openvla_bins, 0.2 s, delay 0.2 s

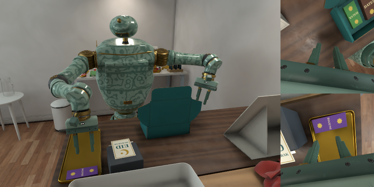R -210 212 698, 6 99 14, -97 9 -24, 43. L 328 41 991, -23 96 19, -83 -29 48, 32. Base. Camera 518, 0 -94 -34

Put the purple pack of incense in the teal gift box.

128 140 123 126 127 129 100 128 128 128 128 128 128 74 128 128 128
